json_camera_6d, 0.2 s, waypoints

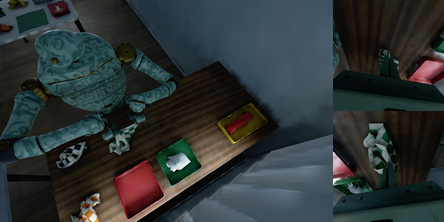R -297 127 881, 22 32 92, -50 -78 39, 3. L -180 66 911, -19 54 82, 50 77 -39, 2. Base. Camera 1005, 0 -42 -91
{"right": {"position": [-0.297, 0.127, 0.881], "rotation": [-0.840, 0.542, 0.009, -0.497, -0.776, 0.389], "gripper": 0.003}, "left": {"position": [-0.180, 0.066, 0.911], "rotation": [0.844, -0.340, 0.414, 0.502, 0.772, -0.389], "gripper": 0.002}, "base": [0.000, 0.000, 0.000]}

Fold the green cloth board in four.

{"right": {"position": [-0.290, 0.121, 0.911], "rotation": [-0.845, 0.535, -0.001, -0.497, -0.784, 0.371], "gripper": 0.004}, "left": {"position": [-0.172, 0.059, 0.940], "rotation": [0.845, -0.351, 0.403, 0.502, 0.778, -0.376], "gripper": 0.003}, "base": [0.000, 0.000, 0.000]}
